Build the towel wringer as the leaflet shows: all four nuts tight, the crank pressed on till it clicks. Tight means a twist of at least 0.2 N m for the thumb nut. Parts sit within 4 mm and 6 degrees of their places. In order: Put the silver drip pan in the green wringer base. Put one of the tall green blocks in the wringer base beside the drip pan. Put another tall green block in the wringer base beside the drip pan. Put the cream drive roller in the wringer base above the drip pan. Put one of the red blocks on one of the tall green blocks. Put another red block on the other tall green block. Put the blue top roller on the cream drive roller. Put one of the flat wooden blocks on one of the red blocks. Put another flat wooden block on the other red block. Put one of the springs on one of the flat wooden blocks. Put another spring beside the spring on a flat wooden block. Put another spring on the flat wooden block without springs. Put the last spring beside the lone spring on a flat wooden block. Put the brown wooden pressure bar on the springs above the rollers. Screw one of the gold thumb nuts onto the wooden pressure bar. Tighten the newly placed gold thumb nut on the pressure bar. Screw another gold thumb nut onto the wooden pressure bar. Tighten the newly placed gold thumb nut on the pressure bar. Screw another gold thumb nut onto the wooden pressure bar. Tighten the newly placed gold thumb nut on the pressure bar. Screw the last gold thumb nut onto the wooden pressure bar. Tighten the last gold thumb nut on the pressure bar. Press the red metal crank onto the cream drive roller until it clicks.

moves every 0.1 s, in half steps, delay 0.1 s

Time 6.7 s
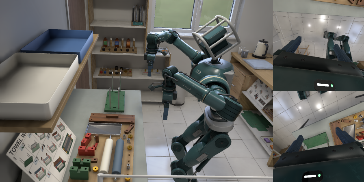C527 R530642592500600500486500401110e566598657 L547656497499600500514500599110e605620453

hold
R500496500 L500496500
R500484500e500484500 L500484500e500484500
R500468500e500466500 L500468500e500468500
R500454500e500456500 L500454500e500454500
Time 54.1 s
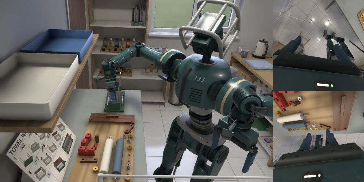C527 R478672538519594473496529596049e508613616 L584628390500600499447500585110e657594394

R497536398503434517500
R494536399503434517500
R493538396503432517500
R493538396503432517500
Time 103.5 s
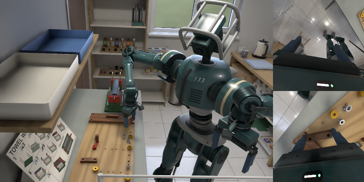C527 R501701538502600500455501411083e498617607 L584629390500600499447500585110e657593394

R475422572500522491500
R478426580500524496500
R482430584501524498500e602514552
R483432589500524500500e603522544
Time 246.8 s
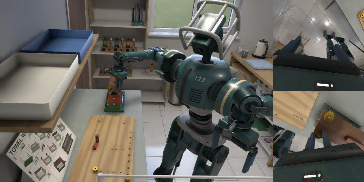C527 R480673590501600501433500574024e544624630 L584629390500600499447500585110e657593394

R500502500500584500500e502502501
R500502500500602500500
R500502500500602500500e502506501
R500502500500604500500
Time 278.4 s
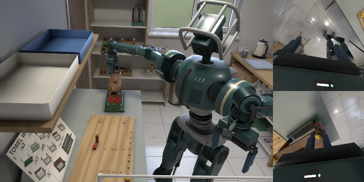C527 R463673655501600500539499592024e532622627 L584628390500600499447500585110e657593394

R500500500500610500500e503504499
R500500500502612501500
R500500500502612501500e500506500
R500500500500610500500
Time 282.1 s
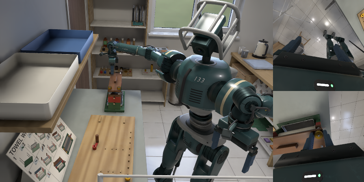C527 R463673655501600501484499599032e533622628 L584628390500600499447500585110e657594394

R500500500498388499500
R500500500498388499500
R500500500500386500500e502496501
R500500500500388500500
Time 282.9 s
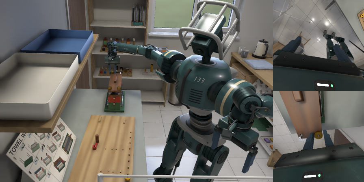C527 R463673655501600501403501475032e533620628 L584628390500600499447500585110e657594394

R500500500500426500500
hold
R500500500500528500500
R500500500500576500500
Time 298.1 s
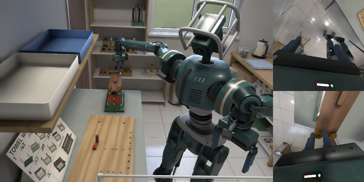C527 R478668655501600501415501447025e548615631 L584628390500600499447500585110e657594394

R500512500
R500510500
R500506500
hold
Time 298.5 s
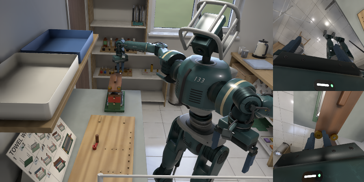C527 R478670655501600501415501447025e549616631 L584628390500600499447500585110e657594394

hold
hold
R500504500e503510499
R500508500
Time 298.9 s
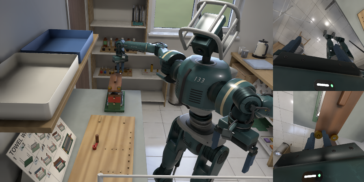C527 R478670655501600501415501447025e549616631 L584628390500600499447500585110e657594394

R500512500
R500510500500506500500
R500506500499544502500
R500504500500586500500e503502499
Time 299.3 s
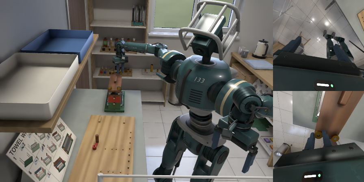C527 R478672655501600501413501451025e549617631 L584628390500600499447500585110e657594394

R500504500500608500500
R500504500500612500500e503506499
R500504500500612500500
R500504500500612500500e503506499
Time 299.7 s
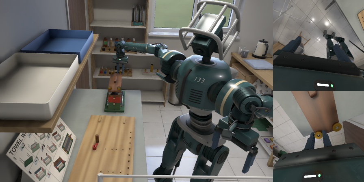C527 R478672655501600501403501525025e549617631 L585629390500600499447500585110e657594394

R498504499500612500500
R498504499500612500500e498508499
R498504499499614502500
R498504499499614502500
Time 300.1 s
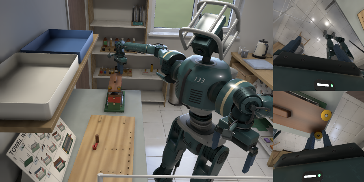C527 R478672655501600501452500588025e548618631 L585628390500600499447500585110e657594394

R500504500500612500500e500504500
R500504500500612500500
R498504499500612500500e503506499
R498504499500612500500
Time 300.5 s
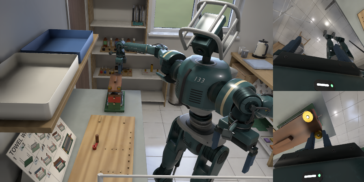C527 R478672655500600500531500595025e549619631 L585629390500600499447500585110e657594394

R498502499500612500500e498508499
R500502500500612500500
R500502500500612500500e496506500
R499502502500612500500
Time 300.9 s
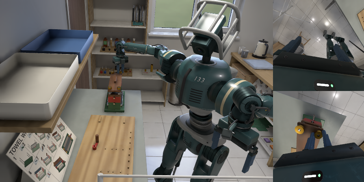C527 R478672655501600501590499543025e549620631 L584628390500600499447500585110e657594394

R500502500500612500500e496508500
R500502500500612500500
R500502500500612500500
R500502500500612500500e496508500
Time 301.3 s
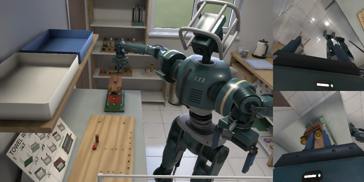C527 R478672655501600501593500464025e549621630 L584629390500600499447500585110e657594394

R500502500500612500500
R500502500500610500500
R500502500500610500500e498508499
R500502500500604500500
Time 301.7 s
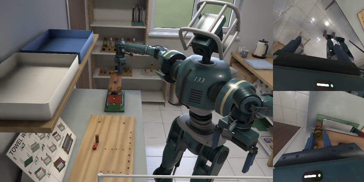C527 R478672655501600501538500407025e548622630 L584628390500600499447500585110e657594394

R500502500500568500500
hold
hold
hold
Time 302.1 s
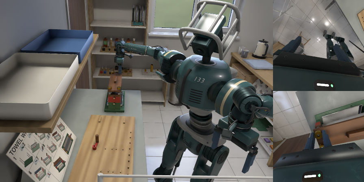C527 R478672655501600500499500400025e548623630 L584629390500600499447500585110e657594394

R500502500500492500510
R500502500500480500507
R500500500500444500500e503504499
R500498500500408500500
R500500500500390500500
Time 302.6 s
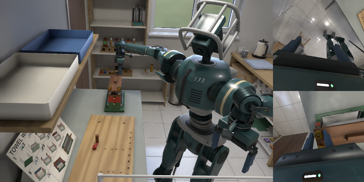C527 R478673655501600500518500402032e548623630 L584628390500600499447500585110e657594394

R500500500500386500500e502492501
R500500500500386500500
R500500500500386500500e497498501
R500500500500386500500
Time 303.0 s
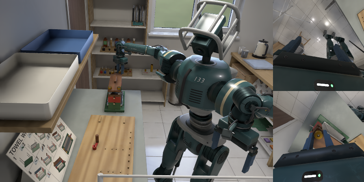C527 R478673655501600501584500445032e548621630 L584628390500600499447500585110e657594394

R500500500500386500500e502494501
R500500500500386500500
R498500499500388500500e500498500
R500500500500388500500
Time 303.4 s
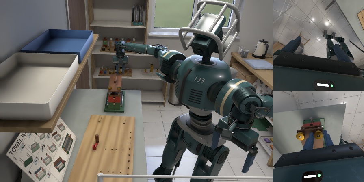C527 R478673655501600501597499525032e549620631 L584629390500600499447500585110e657594394

R500500500500386500500e500500500
R500500500500386500500
R500500500500386500500e497498501
R500500500500386500500
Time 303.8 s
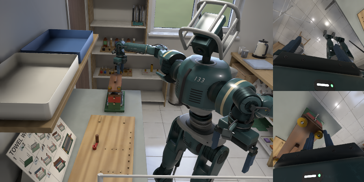C527 R478673655501600501547499588032e549619631 L584628390500600499447500585110e657594394

R500500500500386500500e497498501
R500500500500388500500
R500500500500388500500e497498501
R500500500500386500500
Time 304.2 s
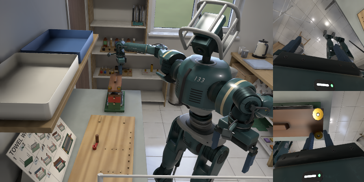C527 R478673655501600501466500594032e549618631 L584628390500600499447500585110e657594394

R500500500500386500500e497500501
R500500500500386500500
R500500500500388500500e500500500
R500500500500386500500
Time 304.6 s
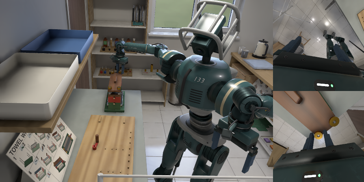C527 R478673655500600501408500538032e549618631 L584629390500600499447500585110e657594394

R500500500500392500468
R502500501501426498500e500498500
hold
R500498500500530500500
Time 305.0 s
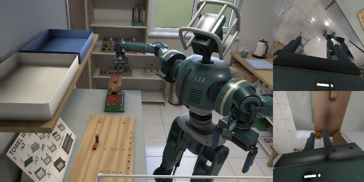C527 R478673655501600501405501468026e549617631 L584629390500600499447500585110e657594394

R500498500500580500500e496504500
R500498500500604500500
R500498500500608500500
R500498500500608500500e500502500
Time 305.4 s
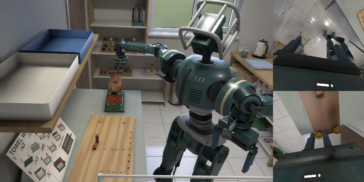C527 R478673655501600501401501512026e549618631 L584628390500600499447500585110e657594394

R500498500500608500500
R500498500500608500500e498510499
R500498500500608500500
R500498500500608500500
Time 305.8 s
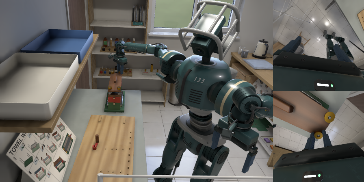C527 R478673655501600500438500579026e549618631 L584628390500600499447500585110e657594394

R500498500500608500500e500502500
R500498500500608500500
R500498500502608501500e500506500
R500498500502608501500
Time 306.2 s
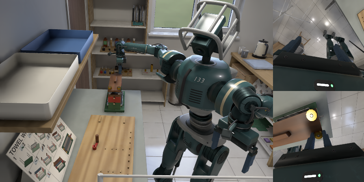C527 R478673655501600500513500599026e548619631 L584629390500600499447500585110e657594394

R500498500500608500500e498508499
R500498500500608500500
R500498500500608500500
R500498500500608500500e503504499
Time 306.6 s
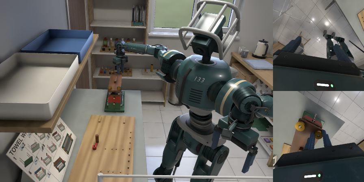C527 R478673655501600500579499561026e549620631 L584628390500600499447500585110e657594394

R500498500500608500500
R500498500500608500500e498510499
R500498500500608500500
R500498500500608500500
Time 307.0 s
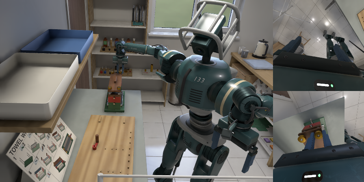C527 R478673655501600500599499487026e549621631 L584628390500600499447500585110e657594394

R500498500500608500500e500502500
R500498500500608500500e498510499
R500498500500608500500
R500498500500608500500e498508499
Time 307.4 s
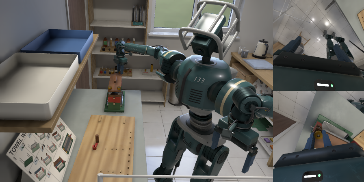C527 R478673655501600500560500420026e549622630 L584629390500600499447500585110e657594394

R500498500500600500500
R500498500500564500500
R500498500500524500500
hold
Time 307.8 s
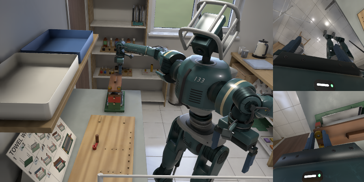C527 R478673655501600500499500400026e549623630 L584628390500600499447500585110e657594394

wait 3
R498496499
hold
hold
R498496499500494500510
R498496499500480500506
R500496500500444500500e500498500
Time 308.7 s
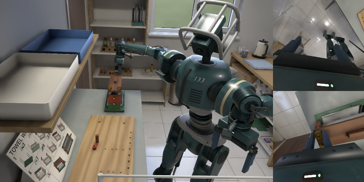C527 R478673655501600500499500400027e548623630 L584628390500600499447500585110e657594394

R502500501500408500500
R502502501500390500500e502494501
R500500500500388500500
R500500500500386500500e500498500
